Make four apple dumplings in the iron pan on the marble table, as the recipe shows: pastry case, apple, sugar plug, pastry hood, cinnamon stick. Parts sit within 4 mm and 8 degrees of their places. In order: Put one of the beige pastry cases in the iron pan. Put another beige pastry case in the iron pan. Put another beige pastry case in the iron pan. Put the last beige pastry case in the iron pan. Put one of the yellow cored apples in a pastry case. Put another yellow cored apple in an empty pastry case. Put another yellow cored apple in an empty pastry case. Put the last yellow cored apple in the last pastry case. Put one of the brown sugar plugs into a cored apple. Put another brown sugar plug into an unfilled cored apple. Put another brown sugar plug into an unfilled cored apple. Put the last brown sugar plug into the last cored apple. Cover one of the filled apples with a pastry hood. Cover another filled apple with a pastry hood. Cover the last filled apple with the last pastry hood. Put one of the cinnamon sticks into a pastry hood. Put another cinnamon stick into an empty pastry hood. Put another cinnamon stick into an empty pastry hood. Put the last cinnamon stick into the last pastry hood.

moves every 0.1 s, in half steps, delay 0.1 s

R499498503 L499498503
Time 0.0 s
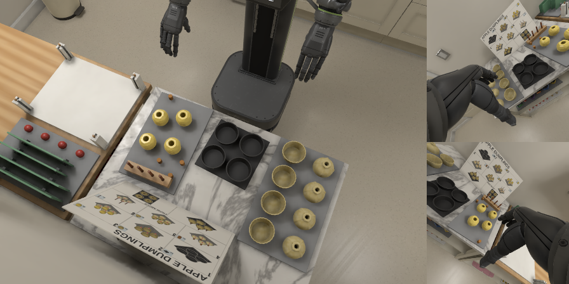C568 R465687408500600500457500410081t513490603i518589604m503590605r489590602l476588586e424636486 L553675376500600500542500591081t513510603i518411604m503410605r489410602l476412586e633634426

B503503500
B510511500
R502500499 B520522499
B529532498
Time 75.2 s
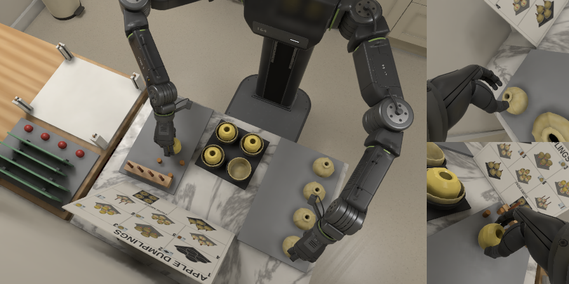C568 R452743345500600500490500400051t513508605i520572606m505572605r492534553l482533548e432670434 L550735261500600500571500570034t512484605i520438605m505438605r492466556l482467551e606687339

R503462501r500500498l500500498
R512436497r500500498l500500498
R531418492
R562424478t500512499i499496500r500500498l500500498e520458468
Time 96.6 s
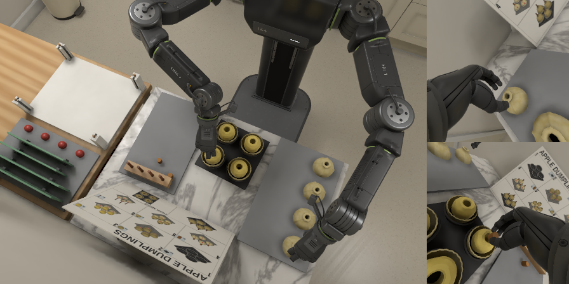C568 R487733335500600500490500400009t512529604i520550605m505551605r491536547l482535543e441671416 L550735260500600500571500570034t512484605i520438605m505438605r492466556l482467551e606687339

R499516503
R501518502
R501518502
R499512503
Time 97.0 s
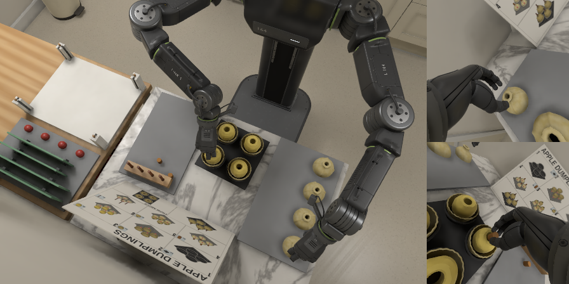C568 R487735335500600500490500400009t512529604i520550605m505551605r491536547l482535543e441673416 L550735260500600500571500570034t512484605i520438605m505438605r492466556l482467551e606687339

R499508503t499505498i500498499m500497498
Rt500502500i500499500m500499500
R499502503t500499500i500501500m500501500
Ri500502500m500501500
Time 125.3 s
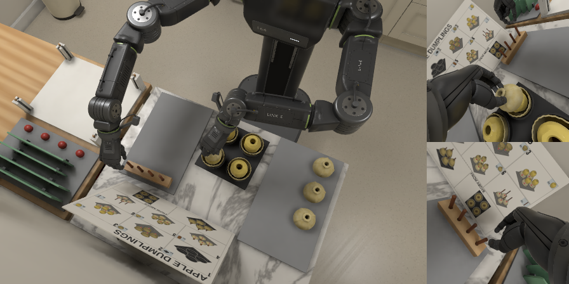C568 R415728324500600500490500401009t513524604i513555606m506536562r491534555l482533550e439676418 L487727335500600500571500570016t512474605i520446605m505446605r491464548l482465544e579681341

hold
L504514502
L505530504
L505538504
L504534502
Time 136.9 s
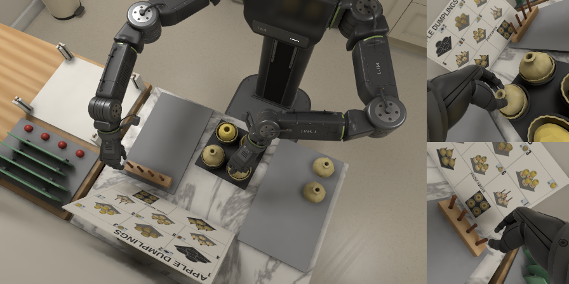C568 R415728324500600500490500401009t513524604i513555606m506536562r491534555l482533550e439676418 L508735323500600500571500570020t512479605i520448605m505445605r492465549l482466545e601684338

Lt500503500i500496500m500497500
Lt500501500i500495500r500500502l500500501
L504496502r500502503l501501503
L512480500t501499500r500502503l501501503
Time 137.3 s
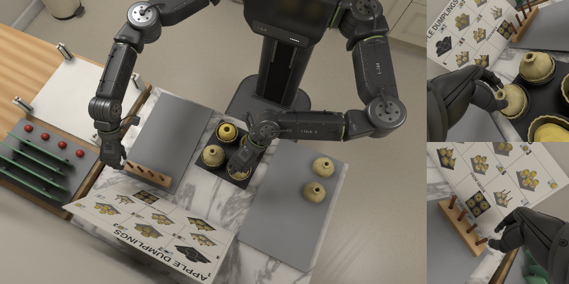C568 R415728324500600500490500401009t513524604i513555606m506536562r491534555l482533550e439676418 L508735323500600500571500570026t512481605i520443605m505442606r492465550l481466545e601684338

L526464495r500501503l501501503
L560464482
L594474472t500502500i499498500m500498500e590482510
L619486463t500503500i499497500m500497500r500500501l500500501e613486519
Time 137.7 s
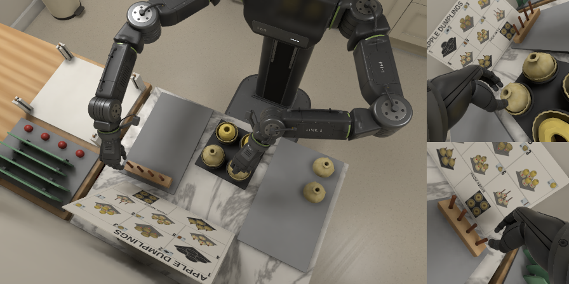C568 R415728324500600500490500401009t513524604i513555606m506536562r491534555l482533550e439676418 L512731322500600500571500570027t513480605i520441606m505441606r492467554l482468549e605682339

L630494461t500503500e614490528
L631498460i500498500r500499501e615496537
L631500460e609496543
L631500460e600494547
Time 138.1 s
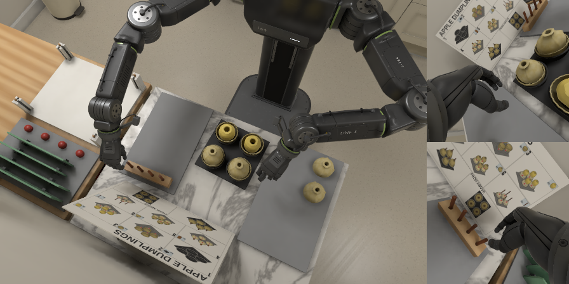C568 R416728324500600500490500400009t513524604i513555606m506536562r491534555l482533550e439676418 L533729315500600500571500570032t512483605i520438606m505438606r492467555l482468550e625680343

L631500460e593494551
L630500461e589494556
L624506462e575496553
L600518471
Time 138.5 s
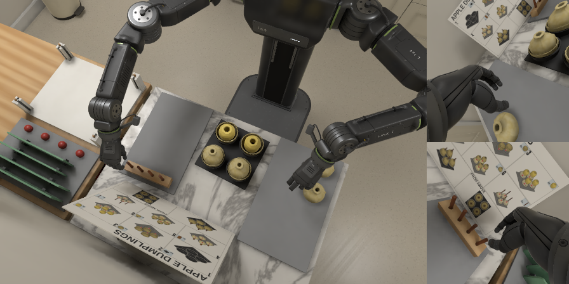C568 R416728324500600500490500401009t513524604i513555606m506536562r491534555l482533550e439676418 L555730308500600500571500570033t512483605i520438606m505438606r492466555l482468550e642679352

L571528480
L538526489
L517518496
hold
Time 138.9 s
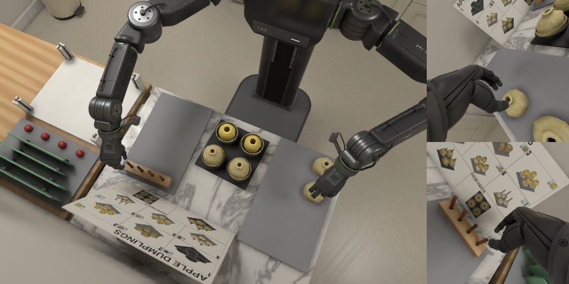C568 R416728324500600500490500401009t513524604i513555606m506536562r491534555l482533550e440676418 L569733303500600500571500570033t512483605i520438606m505438606r492466555l482468550e650680358

L499504503
hold
hold
hold
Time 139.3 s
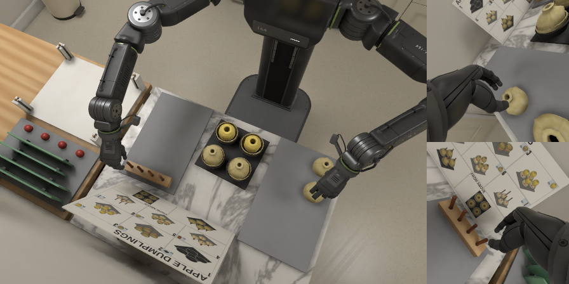C568 R416728324500600500490500401009t513524604i513555606m506536562r491534555l482533550e439676418 L570735303500600500571500570033t512483605i520438606m505438606r492466555l482468550e650680358

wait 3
L499498503
hold
hold
L499512503
L501526502
L501532502
L501528502
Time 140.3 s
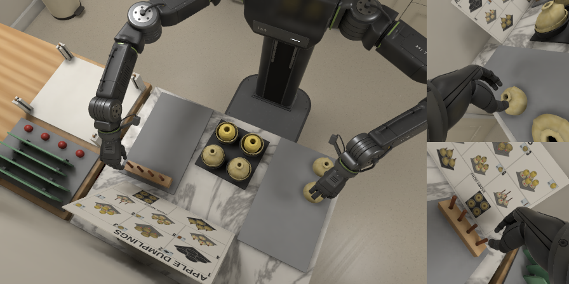C568 R416728324500600500490500401009t513524604i513555606m506536562r491534555l482533550e439676418 L570737303500600500571500570033t512483605i520438606m505438606r492466555l482468550e650681358

L501520502
L501512502
hold
L501502502t500496500i500504500m500503500
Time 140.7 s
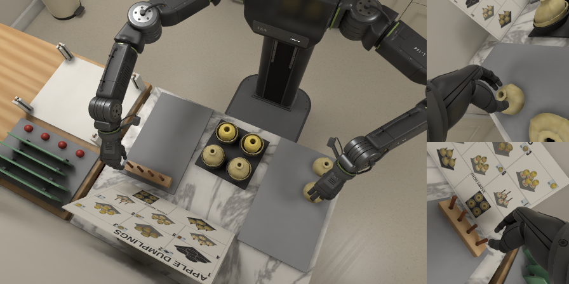C568 R416728324500600500490500401009t513524604i513555606m506536562r491534555l482533550e439676418 L570741303500600500571500570033t512483605i520438606m505438606r492466555l482468550e649682358

L499502503t500494500i500506500m500506500
L499502503t500494500i500506500
Lt500495500i500506500m500506500
Lt500495500i500506500m500506500
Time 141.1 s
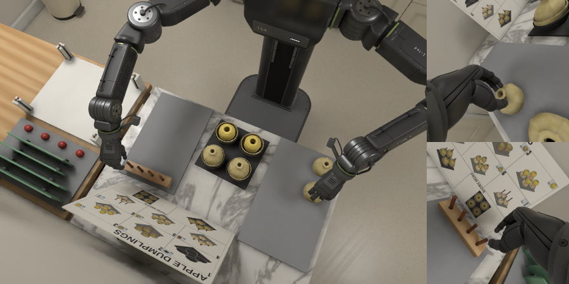C568 R416728324500600500490500401009t513524604i513555606m506536562r491534555l482533550e439676418 L570742303500600500571500570023t513478605i520443606m505443606r492466555l482468550e649682358

Lt500501500i500506500m500501500
Lt500498499i500502499m500502499
L501500502t501492498i500502499m500504498r500500499l500500499
Lt501490498r500500497l500500498
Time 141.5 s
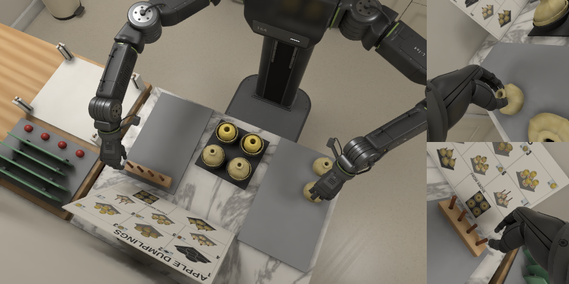C568 R416728324500600500490500401009t513524604i513555606m506536562r491534555l482533550e439676418 L570742303500600500571500570019t512479605i520448606m505446606r492466555l482468550e649682358

Lt501492498m500503499
L501496502t500494499l501500498
L499480503r500500498l501499498
L498460504i499503499
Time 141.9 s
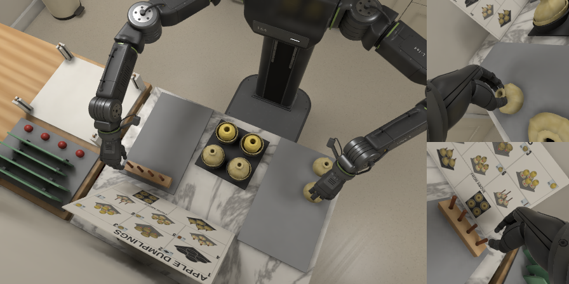C568 R416728324500600500490500401009t513524604i513555606m506536562r491534555l482533550e440676418 L570742303500600500571500570017t513476604i520447606m505446606r492466553l482468548e649682358

L488432510t501494498r500499498
L474416522l500499499
L448424546t501493498
L426444565m500504498
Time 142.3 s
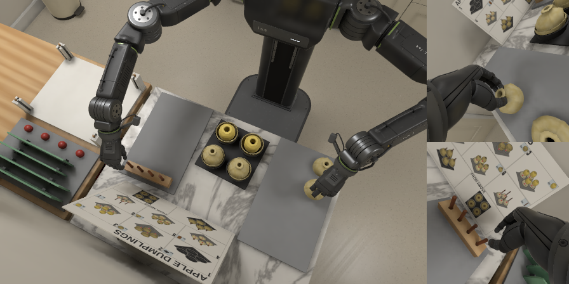C568 R416728324500600500490500401009t513524604i513555606m506536562r491534555l482533550e439676418 L568733304500600500571500570017t513476604i520447605m505446606r492465550l483466546e650680358

L408468579r500500499l500500499e457490463
L401484583t500492499i500504499e443490456
L401494586r500499498l500500499
L401498586
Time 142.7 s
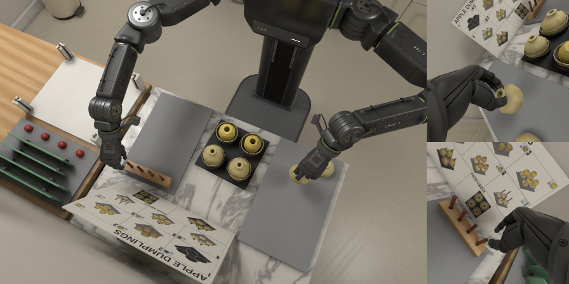C568 R416728324500600500490500401009t513524604i513555606m506536562r491534555l482533550e440676418 L554725316500600500571500570016t513476604i520448605m506446605r492465550l482466545e644678353

L401500586
L401500586
L401500586
L406498583501502502500e392492463
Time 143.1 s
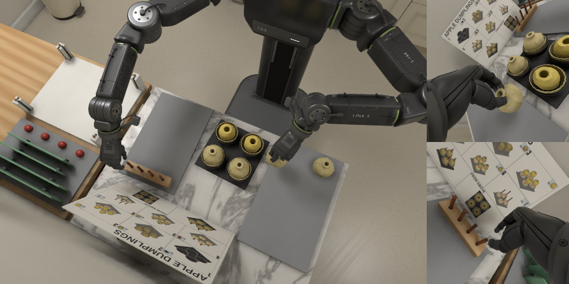C568 R416728324500600500490500401009t513524604i513555606m506536562r491534555l482533550e439676418 L537725331501600500571500570016t512475605i520448605m506446605r492464548l482466544e630679345

L420502571e403478472
L440504554e421472482
L466506532e451476491
L485506514e476480496
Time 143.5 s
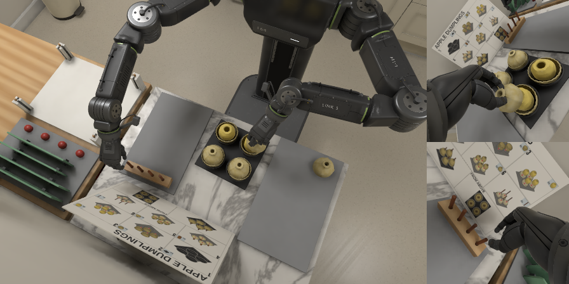C568 R415728324500600500490500401009t513524604i513555606m506536562r491534555l482533550e439676418 L522726343500600500572499570016t512475605i520448605m506446605r492464548l482466544e613676340

L499506506t502493498i499503499
hold
hold
hold
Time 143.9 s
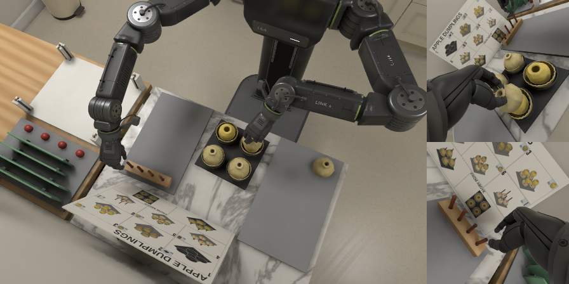C568 R415728324500600500490500401009t513524604i513555606m506536562r491534555l482533550e439676418 L520727345500600500572500570016t513475605i520448605m506446605r492464548l482466544e610674339

L501500502
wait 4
L503500501
hold
hold
L506514506
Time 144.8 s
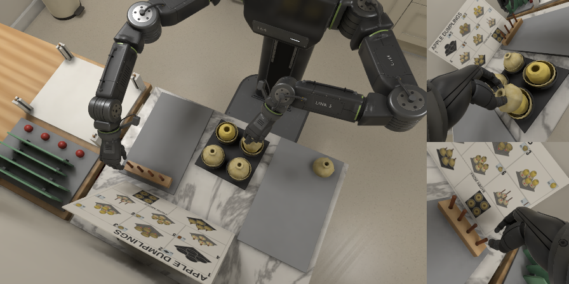C568 R415728324500600500490500401009t513524604i513555606m506536562r491534555l482533550e439676418 L520727345500600501572500570015t513475604i520448605m506447605r492464548l482466544e610674339

L505528508
L505538508
L503534505t500493498m500503500
L504526502
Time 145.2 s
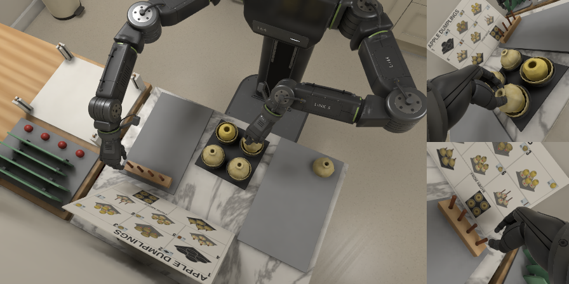C568 R415728324500600500490500401009t513524604i513555606m506536562r491534555l482533550e439676418 L521732345500600501572500570015t513475604i520448605m506447605r492464548l482466544e610676339

L504520502
L503514501
L501506502
L501502502
